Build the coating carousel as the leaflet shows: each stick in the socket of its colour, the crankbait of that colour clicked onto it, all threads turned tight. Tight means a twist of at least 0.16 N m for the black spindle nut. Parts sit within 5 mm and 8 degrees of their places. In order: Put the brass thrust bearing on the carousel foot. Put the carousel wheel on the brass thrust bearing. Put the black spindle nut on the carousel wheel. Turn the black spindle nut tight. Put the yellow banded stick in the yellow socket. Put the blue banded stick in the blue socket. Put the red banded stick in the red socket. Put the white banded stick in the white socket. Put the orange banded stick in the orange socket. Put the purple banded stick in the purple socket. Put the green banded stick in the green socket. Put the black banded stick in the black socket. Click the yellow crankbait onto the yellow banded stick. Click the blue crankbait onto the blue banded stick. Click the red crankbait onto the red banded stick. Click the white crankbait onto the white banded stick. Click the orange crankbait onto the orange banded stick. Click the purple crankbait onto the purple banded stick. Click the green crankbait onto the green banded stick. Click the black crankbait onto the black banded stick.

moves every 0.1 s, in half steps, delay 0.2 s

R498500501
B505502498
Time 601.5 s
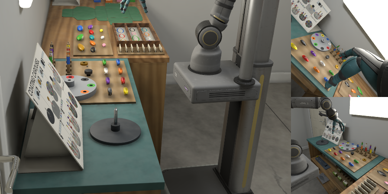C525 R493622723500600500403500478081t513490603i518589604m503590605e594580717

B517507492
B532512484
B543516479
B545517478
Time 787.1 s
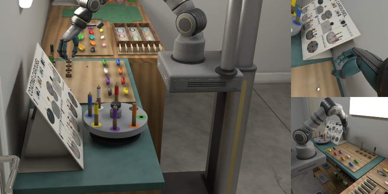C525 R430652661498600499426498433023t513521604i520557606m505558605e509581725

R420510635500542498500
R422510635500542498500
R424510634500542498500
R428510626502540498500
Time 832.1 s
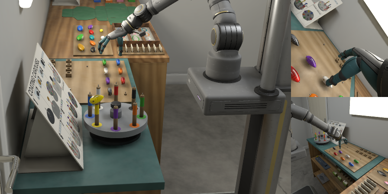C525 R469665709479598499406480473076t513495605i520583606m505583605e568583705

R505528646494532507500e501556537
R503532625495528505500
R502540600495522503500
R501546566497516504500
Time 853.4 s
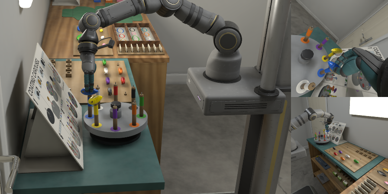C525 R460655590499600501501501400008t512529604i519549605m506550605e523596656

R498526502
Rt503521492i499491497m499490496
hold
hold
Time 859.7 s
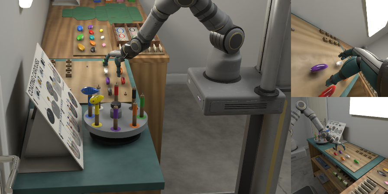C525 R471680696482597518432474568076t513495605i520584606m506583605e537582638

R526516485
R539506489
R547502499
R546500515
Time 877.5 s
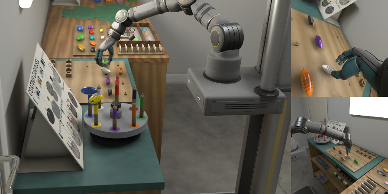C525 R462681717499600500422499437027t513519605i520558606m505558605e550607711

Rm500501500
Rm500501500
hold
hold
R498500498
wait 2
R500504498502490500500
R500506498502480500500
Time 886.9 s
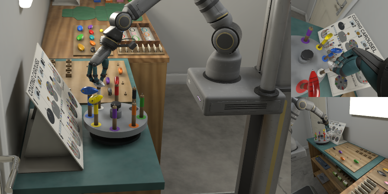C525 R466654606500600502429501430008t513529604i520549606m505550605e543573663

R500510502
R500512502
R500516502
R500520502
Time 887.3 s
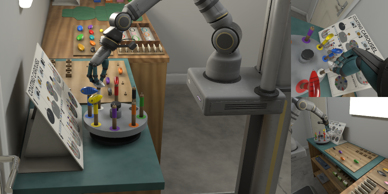C525 R466655606499600502430501429008t513529604i520549606m505550604e542574663

R500524502
R500526502
hold
hold
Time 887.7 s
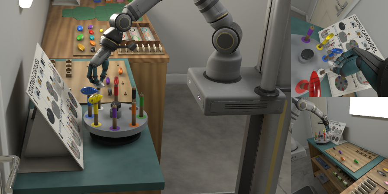C525 R465655606499600501430500429009t513528604i520549606m505550604e542574663

hold
R500514502t501519493i498489496m499492497
R500504502t501515495i498491497m500494498
R500500502t501512496i499493498m500495499
R500498502500502498500t501508497i499495498m500497499
R500496502500504498500t500503499i500498499m500499499
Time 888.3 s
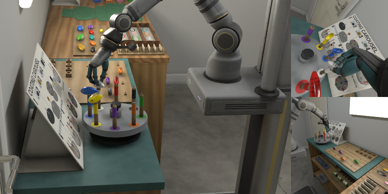C525 R465655606499600502430501429009t513528604i520549606m505550604e542574663

R500496502t500499500i500501500m499500500
R500496502t500499500m500501500
Rt500499500i500502500m500502500
Rt500498500i500503500m500503500
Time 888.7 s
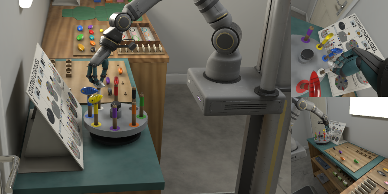C525 R465655606500600502429501430011t513527604i521549606m505551604e542574663

R500496500500502500500
R500480500t500494500i500508500m500506500
R500462502t500496500i500506500
R500444508e520486510
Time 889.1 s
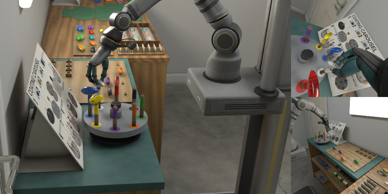C525 R465654606500600502428501430016t513524604i521553606m505554605e543573663

R502440521498502500500m500501501
R505450548498508500500
R507470575500512500500
R512494604500516500500
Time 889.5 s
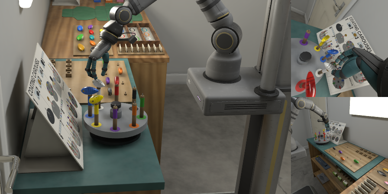C525 R466647608500600502428501431025t513521604i521558606m505558605e547571664

R515514628500518500500
R517528640500522500500
R516536644500522500500
R518542644500522500500
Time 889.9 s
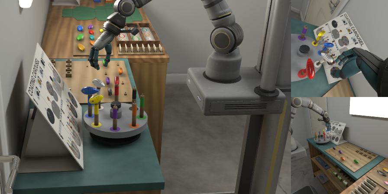C525 R467645623500600501422500437025t513521604i521558606m505558605e554568670

R518544644500522498500
R517544646500522498500
R518544644500522500500
R517544646500522500500
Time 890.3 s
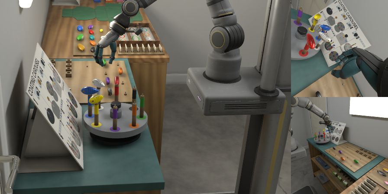C525 R469651642500600501416500445025t513521604i521558606m505558605e558568675

R517544646500522500500
R518544644500522500500
R518544644500524500500
R518542644500524500500
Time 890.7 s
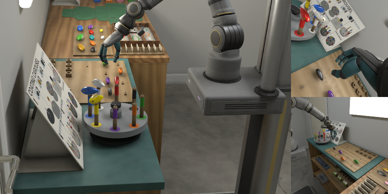C525 R472657664500600501410500455025t513521604i521558606m505558605e561570683

R518544644500522500500
R518544644500522500500
R516544644500522500500
R516544642500522500500
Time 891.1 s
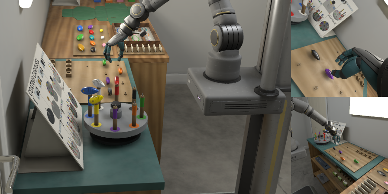C525 R475665689500600500405500468025t513521604i521558606m505558605e564575694

R517544638500522500500
R513548617500518500500
R510552590500514500500
R507554556
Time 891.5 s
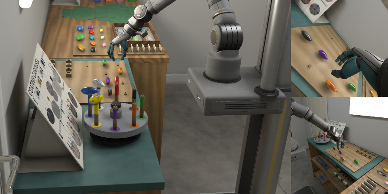C525 R477671708500600500403500477025t513521604i521558606m505558605e565580701

R504552529
R502536513502502500500
hold
hold
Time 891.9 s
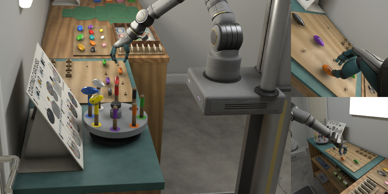C525 R479680720500600499401500483025t513521604i521558606m505558605e565588707

hold
hold
hold
hold
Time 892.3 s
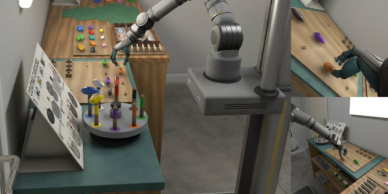C525 R479681720500600500401500484025t513521604i521558606m505558605e564588708

R498500498
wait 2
R498508498500502498500
R499514496
R499522496
R498526498
R500528498
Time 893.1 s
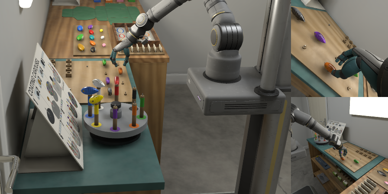C525 R479683719500600500401500485025t513521604i521558606m505558605e563588708

R500526500
hold
hold
R498504500
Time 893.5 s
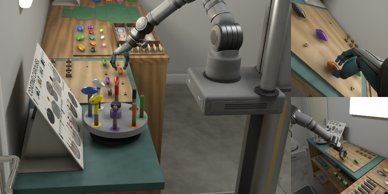C525 R479687719501600500401500485025t513521604i521558606m505558605e563591709

Rt500503500i499495500m500497500
Rt500505500i499493500m500495500
Rt500505500m500495500
Rt500505500i500493500m500494500
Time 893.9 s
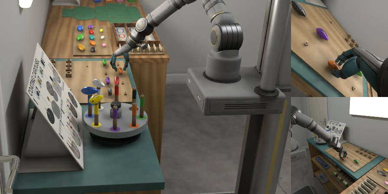C525 R479687719500600500401500485020t513523604i520555606m505556606e562591709

Rt500504500i500493500m500494500
Rt500499500i500498499m500494500
Rt500502499i500496498m500499499
R500500500t501507498i499496498m500499498
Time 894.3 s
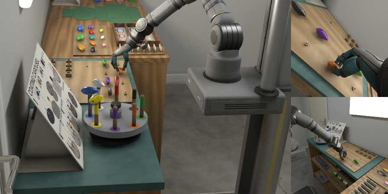C525 R479687719500600500401500485013t512524605i520550607m505550606e562591709

hold
hold
hold
R500490500
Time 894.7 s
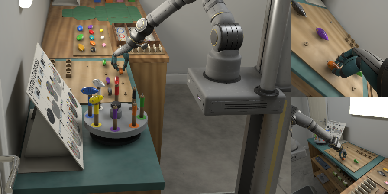C525 R479687719500600500401500485012t512525604i520550606m505550605e562591709

R498478498
R497458495
R495442487
R489436463500496500500
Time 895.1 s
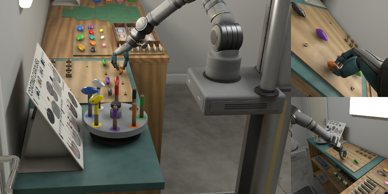C525 R479685719500600500401500485012t513525604i520550606m505550605e563590708

R481436435500492500500
R473440403500488500500
R467442379500484500500
R468444367500482500500
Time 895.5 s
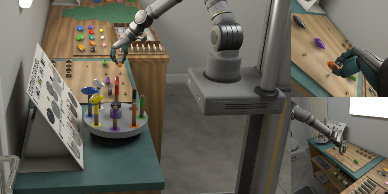C525 R477676713500600500402500482012t512525604i520550606m505550605e563585704

R469442359498482500500
R474442358498482500500
R478442355498482500500
R485444354500482500500
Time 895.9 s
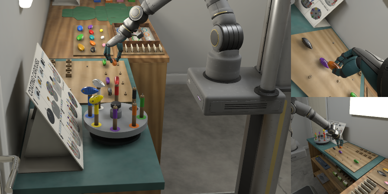C525 R472667691500600500404500473012t513525604i520550606m505550605e560576693

R489444353500480500500
R495444354500480500500
R499442355500480500500
R505442354500480500500
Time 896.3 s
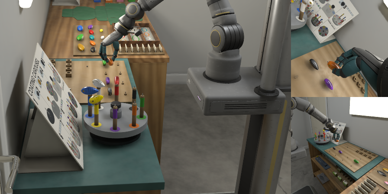C525 R470659672500600500406500465012t513525604i520550606m505550605e559571685

R511442355500480500500
R515442356498482500500
R521444355498482500500
R525448356498480500500
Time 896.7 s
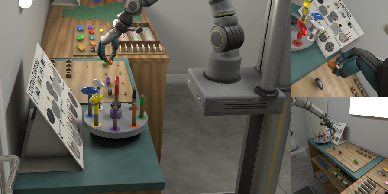C525 R471649647500600501411500454012t513525604i520550606m505550605e561566672

R531454355500480500500
R538466355500480500500
R544480354500480500500
R550494355500480500500
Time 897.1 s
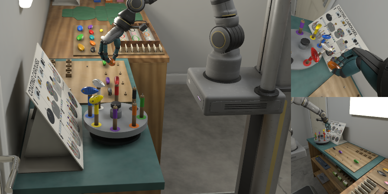C525 R475642625500600501416500445012t513525604i520550606m505550605e563563664

R556502356498480500500
R561508357498480500500
R565510360498480500500
R569512363500480500500
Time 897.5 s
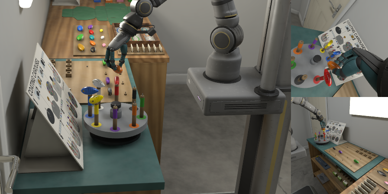C525 R482641605500600501422500438012t513525604i520550606m505550605e563563660

R568516373500482500500
R560524394500484500500
R549532418498488500500
R531540449
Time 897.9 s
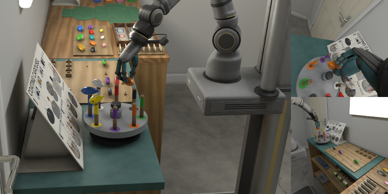C525 R493644583500600501429501430012t513525604i520550606m505550605e560564653

R518544473
R508536489
hold
hold
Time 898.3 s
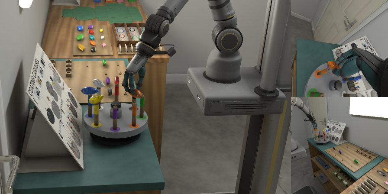C525 R497649576500600500431500427012t513525604i520550606m505550605e558565650

hold
hold
hold
hold
hold
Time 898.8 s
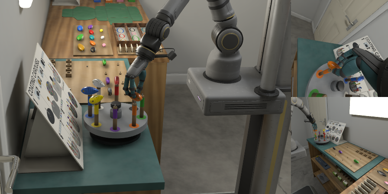C525 R498651576500600500431500427012t513525604i520550606m505550605e557566649

R497498504
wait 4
R500502502500508500500
R500504502498514498500
R502506502498514498500
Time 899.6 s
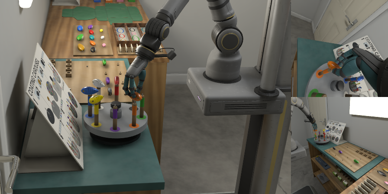C525 R497651576500600500431500428012t513525604i520550606m505550605e557566649

R500508502
R500508502
R500510502
R500510502
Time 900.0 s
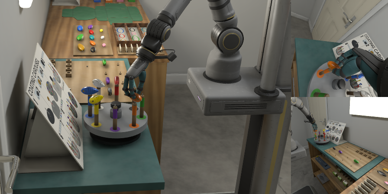C525 R498652576501600500427500432012t513525604i520550606m505550605e558565648

R500510502
hold
hold
hold
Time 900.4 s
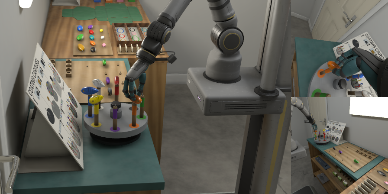C525 R498654576501600499426500432012t513525604i520550606m505550605e558566648

hold
R500500502500502500500t502512497i499493498m500497500
R500502500t502519494i498489497m500494498
R500504500t503523491i498487495m500491496
R500504500
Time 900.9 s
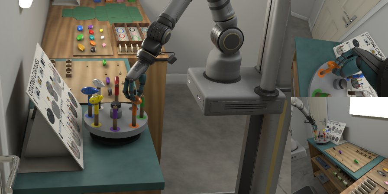C525 R498654576501600499426500432012t513526604i520550606m505550605e557566647

R500506500t503522491i497486495m499491496
R500508502
R500512502
R499516504
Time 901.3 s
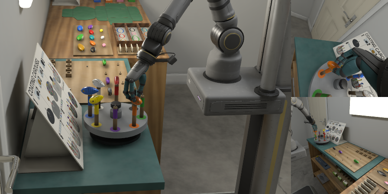C525 R498655576501600499426500433010t512527604i520550606m505550605e558566647

R499518504
R499520504
R500524502
R499526504
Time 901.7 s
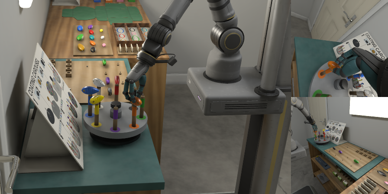C525 R498655576500600499426499433010t512527604i520550606m505550605e557566646

Rt503521492m499490496
hold
hold
hold
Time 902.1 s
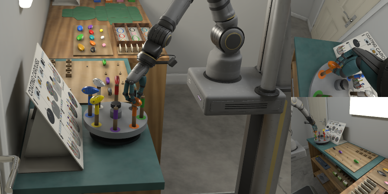C525 R498656576500600499426499433010t512526604i520549606m505549604e557566646

hold
R499512504
R499504504t503518494i499489496m501493497
R499500506t502515496i499491497m501494498
R499498506t502510498i499493498m500496499
R499498506t500504499i499498499m499499499
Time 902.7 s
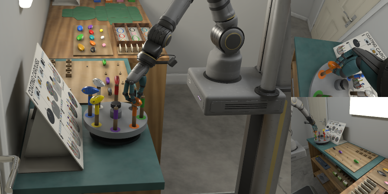C525 R498656576500600499426500433010t512526604i520549606m505549604e557566646

R499496504t500500499i499501500m499500500
Rt500499500i499502500m499501500
Rt500499500i499502500m500502500
R498498502t500498500i500503500m500503500
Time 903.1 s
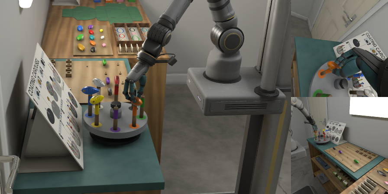C525 R498655576501600499426500433013t512524604i520550606m504550605e557566647

R498496502i500502500m500503500
R498480502t501495499i500508499m500507500
R497460504t501497500i500506499m500505500
R494442509500502500500t501498500m501504500
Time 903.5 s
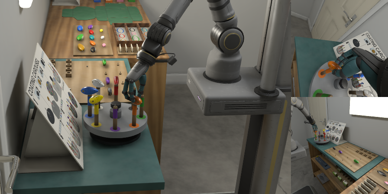C525 R498655576501600500426500433018t511522604i520553606m504553605e558566647

R488434520500504500500
R475448544500508500500t500501500
R461466570500510500500
R445482599500514500500
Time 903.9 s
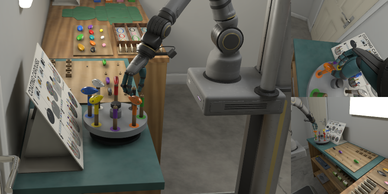C525 R497647578501600500425500434026t512520604i520558605m505557605e561564650

R437492622500518500500e509494535
R432496637500522500500
R432498643500522500500
R438500647502522500500
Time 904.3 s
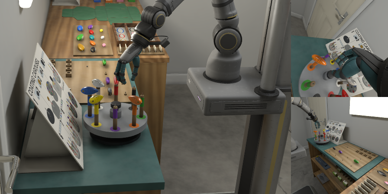C525 R489644592501600499420500439025t512521604i520559605m505558605e564563655

R441504649502522500500
R448516649502522500500
R452530647500522500500
R456544646500522500500
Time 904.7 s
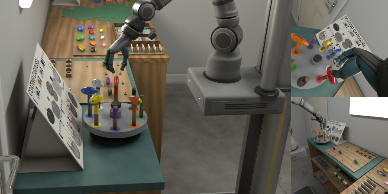C525 R480644611501600499415500448025t512521604i520559605m505558605e564563658

R461554645500522500500
R465560644502520500500
R471564645502520500500
R475564646502520500500
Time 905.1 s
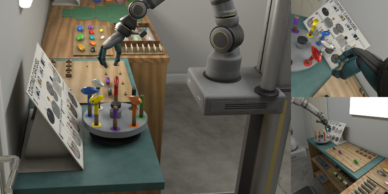C525 R473649633501600499409500458025t512521604i520559605m505558605e562564664

R479564647502520500500
R483564645500520500500
R485564644500520500500
R491564645500522500500
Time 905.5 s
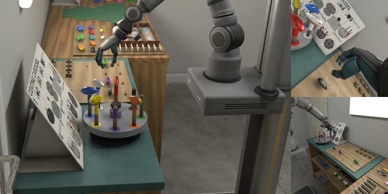C525 R469660658500600500405500469025t512521604i520559605m505558605e556569677

R494564642502520502500
R497566624502518500500
R498566600502514500500
R499564563
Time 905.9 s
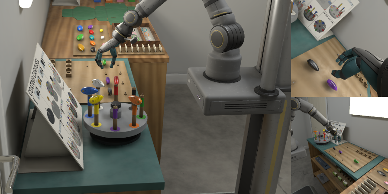C525 R467670680500600499402500479025t512521604i520559605m505558605e553575688

R501558535
R501540515
hold
R500510502
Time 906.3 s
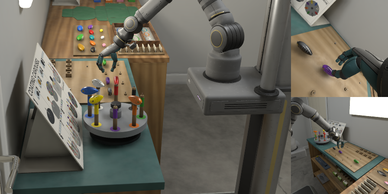C525 R467679690500600500401500484025t512521604i520559605m505558605e551581694

hold
hold
hold
hold
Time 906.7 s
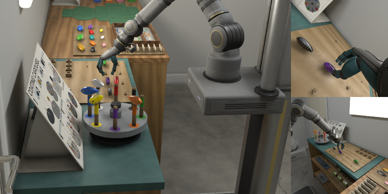C525 R467681690500600500401500484025t512521604i520559605m505558605e550582694

hold
R500500498
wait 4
R498506498
R498514498500502502500
R498528498
R500538498
R500532498500500500500
